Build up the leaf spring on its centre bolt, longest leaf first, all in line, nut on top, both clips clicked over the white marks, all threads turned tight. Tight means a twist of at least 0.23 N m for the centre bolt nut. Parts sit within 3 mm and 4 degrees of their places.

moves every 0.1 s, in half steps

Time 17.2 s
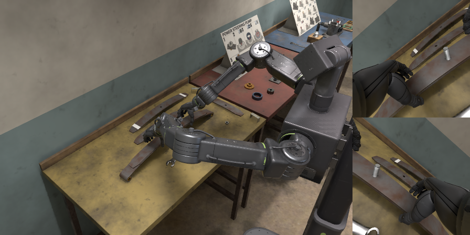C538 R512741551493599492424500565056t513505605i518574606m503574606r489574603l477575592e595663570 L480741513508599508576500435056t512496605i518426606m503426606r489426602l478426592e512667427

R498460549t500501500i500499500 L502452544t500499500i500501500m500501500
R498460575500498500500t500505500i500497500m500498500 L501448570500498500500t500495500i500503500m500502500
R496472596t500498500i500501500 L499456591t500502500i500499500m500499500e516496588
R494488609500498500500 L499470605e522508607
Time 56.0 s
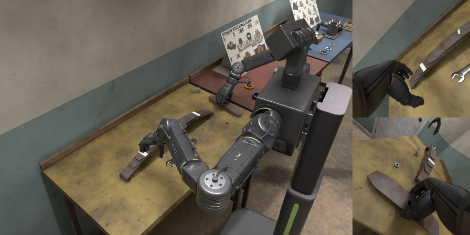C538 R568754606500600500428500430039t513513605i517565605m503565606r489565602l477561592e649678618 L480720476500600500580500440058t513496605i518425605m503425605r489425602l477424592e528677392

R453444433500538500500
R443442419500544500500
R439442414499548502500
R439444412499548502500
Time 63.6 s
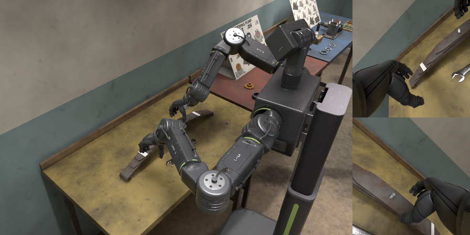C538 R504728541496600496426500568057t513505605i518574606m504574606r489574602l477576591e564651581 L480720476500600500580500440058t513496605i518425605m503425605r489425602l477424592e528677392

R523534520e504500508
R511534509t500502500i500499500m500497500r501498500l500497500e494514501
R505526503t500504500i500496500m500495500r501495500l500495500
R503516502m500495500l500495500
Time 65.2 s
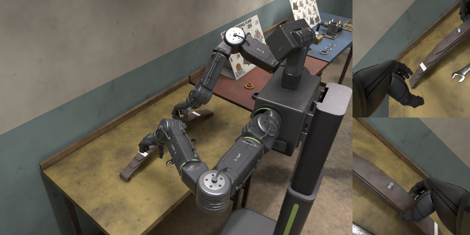C538 R506735544496600495423500563044t513510605i518566605m504566605r490566603l477562592e565652583 L480720475500600500580500440058t513496605i518425605m503425605r489425602l477424592e528677392

R502498501500500500500t500497500i500503500m500504500r500503500l500503500
Rt500494500i500507500m500506500r500508500l500507500
R503498499t500496500i500507500m500505500l500512500
R503494499
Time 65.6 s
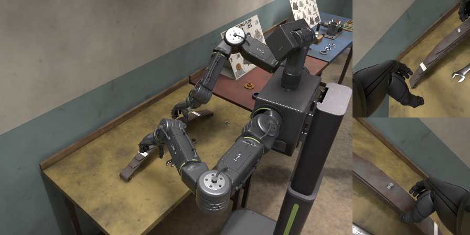C538 R505734544496600495422500563054t513505605i518572605m504572605r490572603l477569592e565652583 L480720475500600500580500440058t513496605i518425605m503425605r489425602l477424592e528677392

R504480501r500502499
R504462501
R504446501
R503438502e517464499
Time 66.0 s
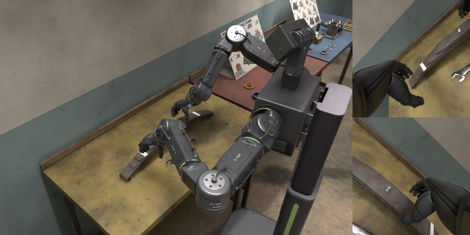C538 R505729544496600495422500563058t513503605i518575605m504574605r490575602l477576591e567649584 L479720475500600500580500440058t513496605i518425605m503425605r489425602l477424592e528677392

R502452501
hold
hold
hold
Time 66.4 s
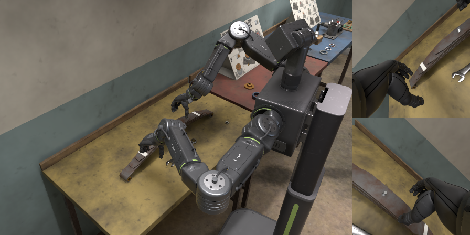C538 R505724544496600495422500563058t513503605i518575605m504574605r490575602l477576591e569645584 L480720475500600500580500440058t513496605i518425605m503425605r489425602l477424592e528677392

hold
Lm500501500
Lt500504500i499496500m500511497r500506499l501500500
Lt500509500i497491500m501529483r501524492l502515502
Lt500512499i496488499m502534468r502539472l505537491
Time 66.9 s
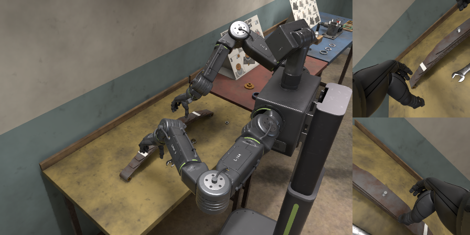C538 R505723544496600495422500563058t513503605i518575605m504574605r490575602l477576591e569645584 L480720475500600500580500440057t513500605i517420606m503439600r490434601l478428593e528677392

Lt500511498i496490498m502524466r502533460l506542469
Lt500506499r502515465l503525459
Lr501503481l500505471
Lm500501494l499498489
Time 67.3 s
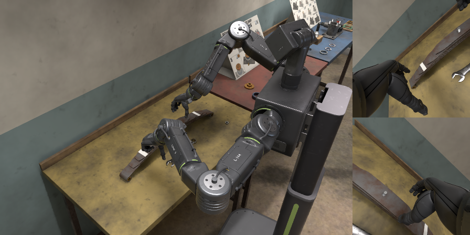C538 R505723544496600495422500563058t513503605i518575605m504574605r490575602l477576591e569645584 L480720475500600500580500440060t513510603i513412604m505463568r492466560l483469558e528677392

Lr500501497l500500498
R506498502 L503500502t500499501i500502501r500500498l501500497
R522498522500498500500 L523506523500508500500t500493501i500507500
R544496550500496500500 L546516550500520500500t500490499i500512494l500499498
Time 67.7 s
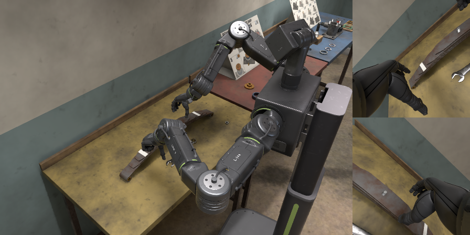C538 R506723544496600495422500563058t513503605i518575605m504574605r490575602l477576591e569645585 L480721476500600500579500439057t513509604i513415605m505464563r492466555l482468551e527677392

R564496578501494498500e562486565 L569524577500530500500t500488494i500513489
R575494593501492498500e580484574 L578528592500534500500i500511487
R582494597501490498500e593486578 L584532598500536500500i501510492
R584494598504490498500e602492577 L585534599500538500500i501510497
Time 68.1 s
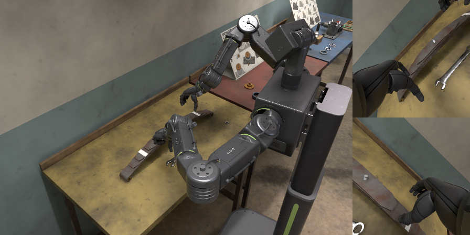C538 R517723559496600496420500559058t513503605i518575605m504574605r490575602l477576591e582643597 L492725490500600499567500425031t513491606i513432592m505464563r492466555l482467550e519672399

R585496597504490498500e611508578 L587534598500538500500t499504490i500505499
R585496597502492497500e624530581 L587532598501538498500t499500488i500505500
R584496598501492498500e638550581 L587532598503538499500t500492491
R584496598501492498500e648566574 L588532599503538499500t501489494
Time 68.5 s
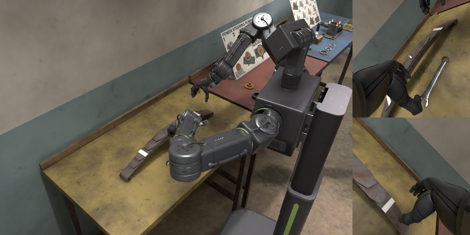C538 R530722573497600497417500555058t513503605i518575605m504574605r490575602l477576591e603646611 L504731505500600499551499414029t513493594i514439591m505464563r492466555l482467550e507668414

R584496598502490497500e653572558 L589532597503538499500t501489497
R584496598504490498500e657580541 L590532595501538498500t500499499i501503499m500500499
R584496598504492498500t499501500e659576524 L591534594501538498500t499504500i500499500
R582496597504492498500e651580506 L591534594500538500500t500499500i500499500
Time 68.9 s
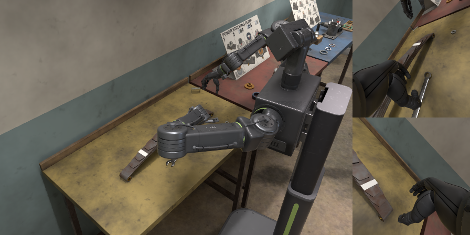C538 R545721592498600498413500550058t513504605i518575605m504574605r490575602l477576591e630659619 L521737523500600499528499404020t513485590i514442591m505464562r492466555l482467550e498668436

R583494596502492497500 L589532594502538501500
R584494598502492497500 L588532596503538499500m500500501
R580496593504492498500 L586532595503538499500t500499500i500502500
R572496583503492499500 L586534595503538499500t500496499i500505498m500500499r500500499l500500499
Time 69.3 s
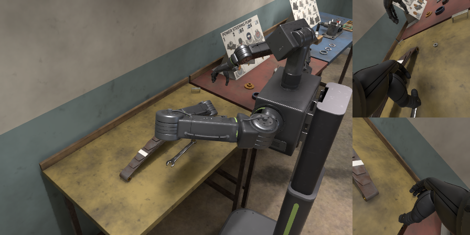C538 R559721609500600499411500546058t512504605i518575605m504574605r490575602l477576591e654672616 L536743540500600499506499400017t513482590i514440591m505464563r492466555l482467550e496672459

R551496557503494499500 L586532595503538499500t501499500i500499500m500499500r499500500l501500500e523526632
R529498529 L585532597503536499500i500498500m500499500e529520627
L585532597501536498500m500500501r500500501e539514626
R503498499 L583532596501536498500e548512620
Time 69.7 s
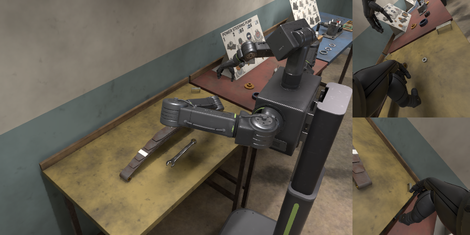C538 R566721617500600500410500543058t512504605i518575605m504574605r490575602l477576591e663677613 L550749556500600499484499401017t514481590i514440591m505463562r491466555l482467550e500675481

L581530592503536499500e555510613
L576528584503534499500
L556520561503524499500
hold
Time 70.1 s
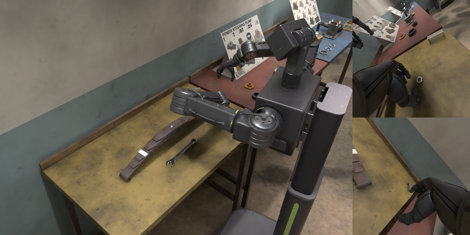C538 R566720617500600500410500543058t512504605i518575605m504574605r490575602l477576591e663676613 L563754571500600499465499406017t514481590i514440591m505463563r492466556l483467550e509676499

L509502511
L502500501502502501500
hold
L501498498502500501500
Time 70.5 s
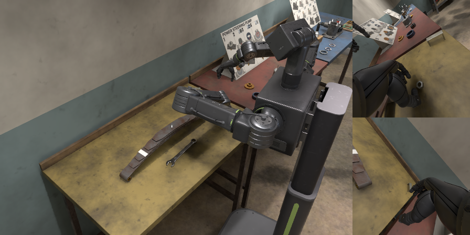C538 R566720617500600500410500543058t512504605i518575605m504574605r490575602l477576591e662676613 L564754572500600499463500407017t514481590i514440591m505463563r492466556l483467550e511677501

hold
L499498497
hold
hold
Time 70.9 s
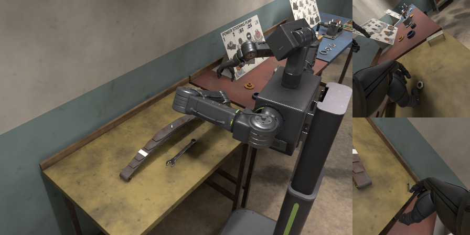C538 R566720617500600500410500543058t512504605i518575605m504574605r490575602l477576591e662676613 L564754572500600500463500407017t514481590i514440591m505463563r492466556l483467550e511677500

R499498497
R498498496 L499500497
R496498495
L501500496
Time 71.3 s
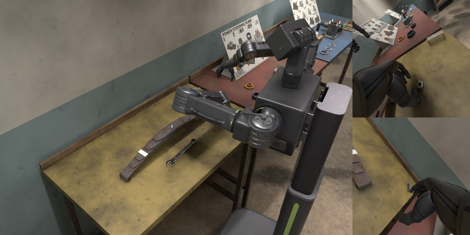C538 R565720617500600500410500543058t512504605i518575605m504574605r490575602l477576591e662676613 L564754572500600500463500407017t514481590i514440591m505463563r492466556l483467550e510677500

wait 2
R502498497
hold
L502502497500502500500
L508514496500504500500
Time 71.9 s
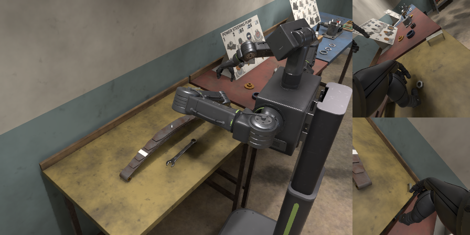C538 R565720617500600500410500543058t512504605i518575605m504574605r490575602l477576591e662676613 L564755572500600500463500407017t514481590i514440591m505463563r492466556l483467550e510677500

L512528493500506500500
L512536493500506500500
L506534494t500496500i500503500e503538499
L502522497t500495500i500504500e501528498
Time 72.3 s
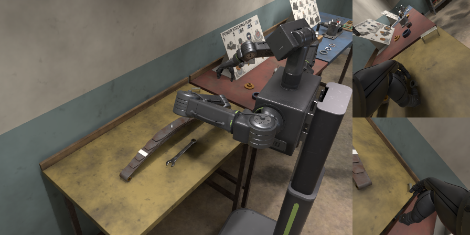C538 R565720617500600500410500543058t512504605i518575605m504574605r490575602l477576591e662676613 L566760572500600500460500408014t514480590i514442591m505463563r492466556l483467550e511681501

L501512496i500504501
Li500504501
Lt500498500i501505500
Li501505500
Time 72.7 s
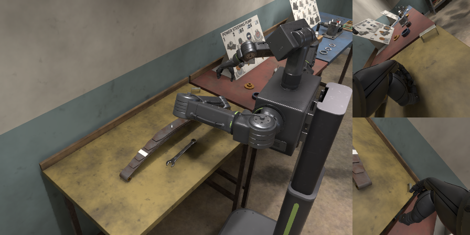C538 R565720617500600500410500543058t512504605i518575605m504574605r490575602l477576591e662676613 L566761571500600500460500408008t514476590i515446592m505463563r492466556l483467550e511683500

Lt500498500i501505500
L501500498t500501500i500501500
Lt500499499i500502499m500500499r500500499l500500499
Lt500497498i500503498m500500497r500500497l500500498
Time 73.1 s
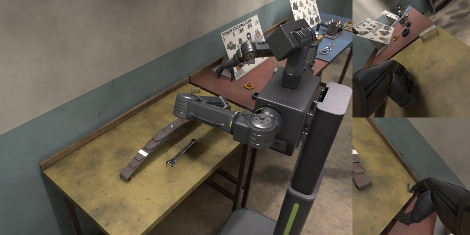C538 R565720617500600500410500543058t512504605i518575605m504574605r490575602l477576591e662676613 L566761571500600500460500408007t514476591i515449591m505463562r492466556l483467550e511684501

hold
Lt501496499i501504499m500500497l500500498
Lm500500497r500500498l500500498
L499492497r500500498
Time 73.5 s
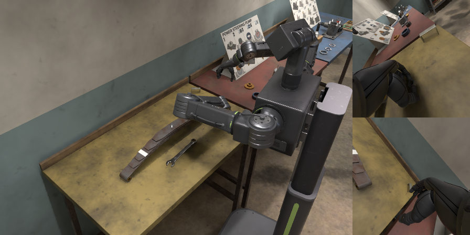C538 R565720617500600500410500543058t512504605i518575605m504574605r490575602l477576591e662676613 L566761572500600500460500408006t515475590i516449591m505463558r492466552l482467547e511684501

L501484496m500500497r500500498l501500498
L499476497
L498472496i500504498m500500498r500499498l500499498
L488466490500492500500
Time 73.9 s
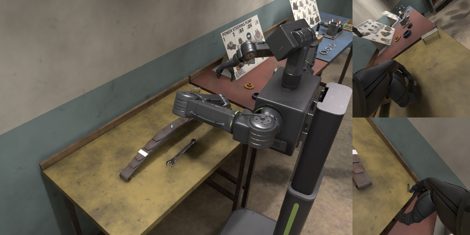C538 R565720617500600500410500543058t512504605i518575605m504574605r490575602l477576591e662676613 L565758571500600500460500408006t515475590i515449592m505463556r492466550l482467545e511681500

L475460479500482500500
L457454467500470500500
L442448457500460500500m500499499r500499499l500499499
L434446452500454500500e461478431
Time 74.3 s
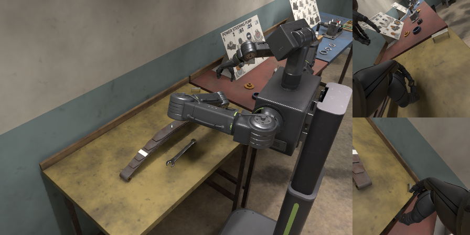C538 R565720617500600500410500543058t512504605i518575605m504574605r490575602l477576591e662676613 L558750566500600500477500403006t515475590i515449592m505463555r492465549l482465544e506679493

L430446449500452500500e466476432
L429448448500452500500e470476430
L429448448500452500500e472472429
L427446447500452500500
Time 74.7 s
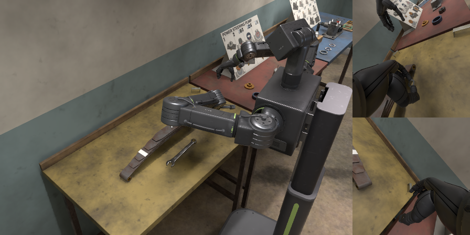C538 R565720617500600500410500543058t512504605i518575605m504574605r490575602l477576591e662676613 L545741558501600501505501400006t515475590i515449592m505462554r492465548l482465544e500675480

L427446447499450502500
L427448447497450501500
L427450447497450501500
L427454447497452501500e492468440
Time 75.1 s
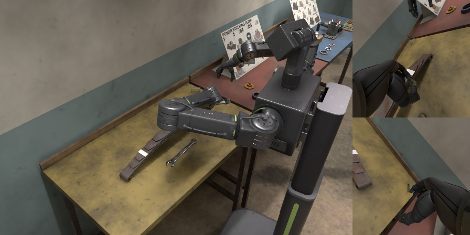C538 R565720617500600500410500543058t512504605i518575605m504574605r490575602l477576591e662676613 L533732549500600500534500406006t515475590i515449592m505462554r492465548l482465544e497670469

L430458447500452500500e495472442
L429466448500452500500e497478446
L429472448500450500500e497486446
L429478448497450501500e500474452
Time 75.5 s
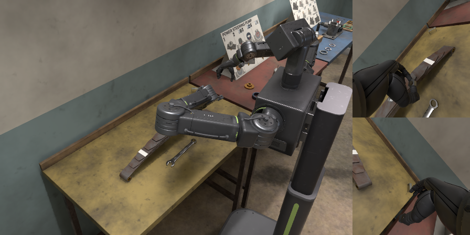C538 R565720617500600500410500543058t512504605i518575605m504574605r490575602l477576591e662676613 L522727542501600501556500417006t515475590i515449592m505462554r492465548l482465544e496666458

L429482448497450501500e506456461
L430484449499452502500e511442469
L430488449499452502500e515438474
L430498449499452502500e510456473
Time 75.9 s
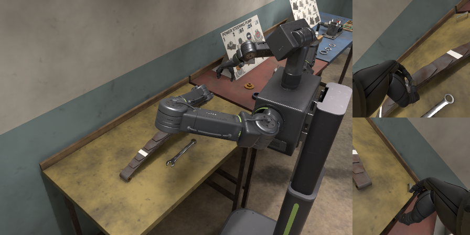C538 R565720617500600500410500543058t512504605i518575605m504574605r490575602l477576591e662676613 L509724533500600500579500439006t515475590i515449592m505462554r492465548l482465544e497658452

L429508448500450500500e506482473
L432524450500454500500e502504479
L440536456499460502500e495522482
L459534468499474502500e496522492
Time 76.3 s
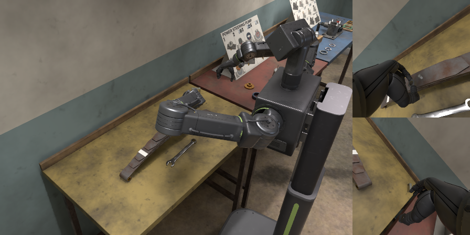C538 R565720617500600500410500543058t512504605i518575605m504574605r490575602l477576591e662676613 L497728525500600501592500461006t515475590i515449592m505462554r492465548l482465544e498657447

L479522481e498510499
Le501502503
L499502497500498500500
hold
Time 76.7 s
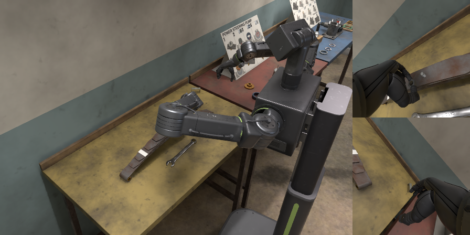C538 R565720617500600500410500543058t512504605i518575605m504574605r490575602l477576591e662676613 L496730524500600500594500465006t515475590i515449592m505462554r492465548l482465544e498658447

hold
L500498514
L499498531e500490540
L500500540e502480552
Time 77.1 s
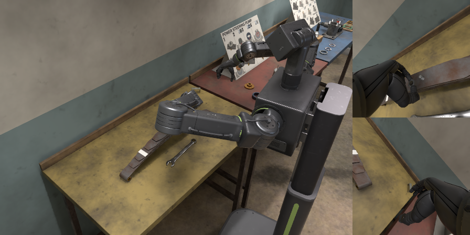C538 R565720616500600500410500543058t512504605i518575605m504574605r490575602l477576591e662676613 L495730527500600500594500465006t515475590i515449592m505462554r492465548l482465544e498658450

L500502540e504482553
L501504527t499496499
L501506513
L501508503
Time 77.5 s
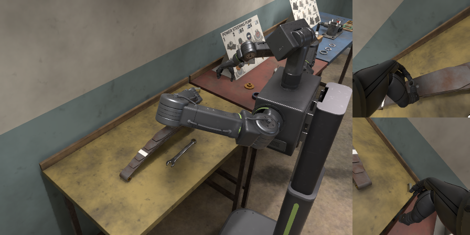C538 R565720617500600500410500543058t512504605i518575605m504574605r490575602l477576591e662676613 L495731532500600500594500465006t514475590i515449592m505462554r492465548l482465544e498656456

L499510497
L499512497
L501512498
hold
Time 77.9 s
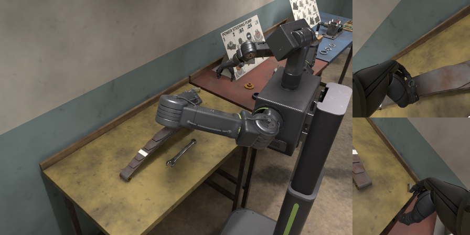C538 R565720617500600500410500543058t512504605i518575605m504574605r490575602l477576591e662676613 L495734532500600500594500465007t514475591i515449592m505462554r492465548l482465544e498657457

hold
hold
L501502498500548500500t501495498i501505498
L501504498500598500500t501492496i501508496
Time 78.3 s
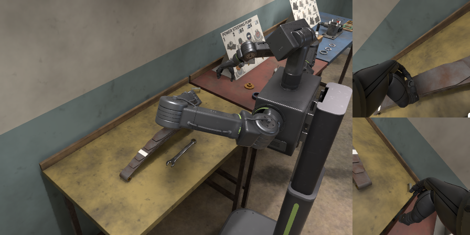C538 R566720617500600500410500543058t512504605i518575605m504574605r490575602l477576591e662676613 L495734532501600500588499453006t514475590i515450591m505462554r492465548l482465544e498658456

L502504497500634500500t501491496i502509496m500500499r499499499
L503502495500644500500t501490496
L502500497503630499500t501491497i502509496l500500499
L501498498504610501500t501493498r500500499e505488484
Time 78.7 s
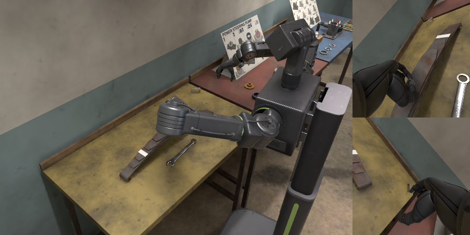C538 R565720617500600500410500543058t512504605i518575605m504574605r490575602l477576591e662676613 L496735532501600497528497404004t514473589i516448591m505462553r491464548l482465543e499656444

L500498500506594502500i501511495e494536480
L500498500504594501500e486586474
L501500498504608498500
L502500497502624497500
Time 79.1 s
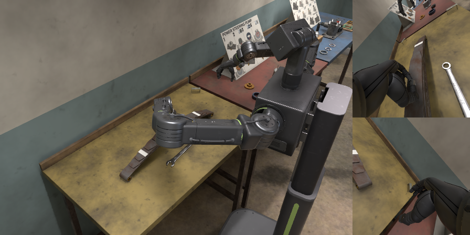C538 R566720616500600500410500543058t512504605i518575605m504574605r490575602l477576591e662676613 L496734532499600498480497402005t514473590i515449591m505462553r491464547l482465543e497665442

L502500497503638495500
L504498498503634495500t500495498i501507497e489554579
L503498495503598495500t500499500i500502500
L502498497502542497500t500501500i500499500
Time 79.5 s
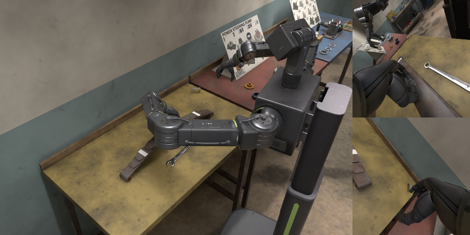C538 R565720617500600500410500543058t512504605i518575605m504574605r490575602l477576591e662676613 L496734533499600499419499441005t514474590i515448592m505462553r491464547l482465543e495675451

L501500496501464498500t500502500e502494475
L501500496500406500500t500502500i500499499
L501498496502374501500t500503501i500498500e510454427
L499498497502368501500t500503500i500496499
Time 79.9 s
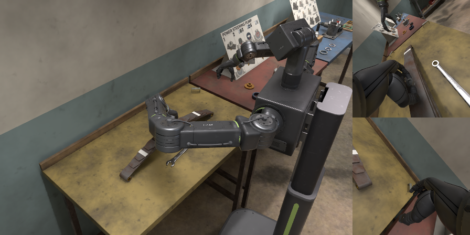C538 R565720616500600500410500543058t512504605i518575605m504574605r490575602l477576591e662676613 L495735532499600498455497411010t514477590i515445592m505462553r491464547l482465543e496672445

L501496498504376501500
L504496498506388499500e510446481
L507496497506396499500m500500502r500500501l500500501
L504496498504388501500m500501505r500500503l500501503
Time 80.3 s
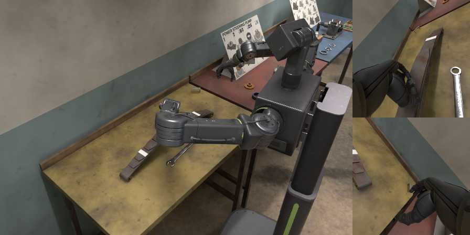C538 R565720617500600500410500543058t512504605i518575605m504574605r490575602l477576591e662676613 L496735532500600498512498401013t514478590i515443591m505462554r491464547l481465543e498663440

L501496498504374501500m500500505r500501503
L499494502505360503500t500501501m500500505r500502505l501502504
L499494502505356503500t500499501i500501501m500500505r500502506l501501505e491502590
L499494502504386505500t500495501i500504501e496482590
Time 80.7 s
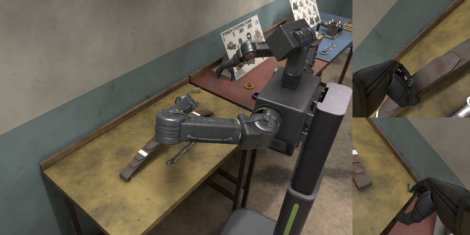C538 R565720616500600500410500543058t512504605i518575605m504574605r490575602l477576591e662676613 L496735532502600500584498445012t514478591i515443591m505463561r492466554l482467549e496666447

L500494500501428506500t500495500e501472570
Li500505500
Lt500502500i500505500
L501500496498496499500t500502499i500505500
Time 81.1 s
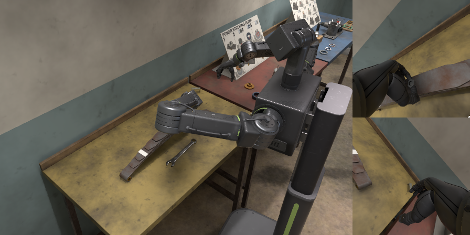C538 R566720617500600500410500543058t512504605i518575605m504574605r490575602l477576591e662676613 L495734532500600500594501465008t514477591i515449592m505463562r491466555l482467550e497662455

hold
Lt501497498i501503498
L502500497500500500500t501493497i501506496m500500497r500500498l500500498
L502498497500518500500t501490497i502508495
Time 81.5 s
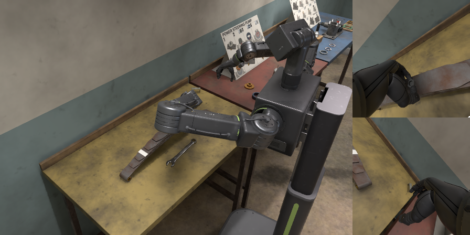C538 R565720617500600500410500543058t512504605i518575605m504574605r490575602l477576591e662676613 L495734532500600500594500465006t515475590i515450591m505463561r491466554l482467549e497662456

L501498498500564500500r500500497l501500498e501496451
L501500498500608500500t501491497i502509496m500500497l501499498
L504500498500636500500r500500498e510482423
L504500498501640498500m500500497r500500498l500500498
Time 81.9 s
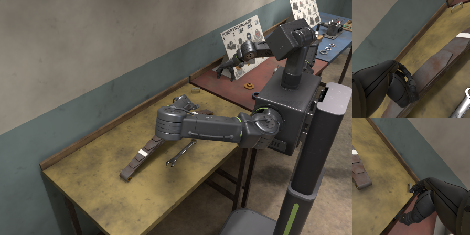C538 R565720616500600500410500543058t512504605i518575605m504574605r490575602l477576591e662676613 L496735532501600498556498417005t514474589i516449592m505463557r492466552l482466547e497661446

L504498498503626499500m500500497r500500498l500500498
L501496498504606501500e504496483
L500496500506596502500t502494498m500500498r500500498l500500498e493554481
L501498498506604499500
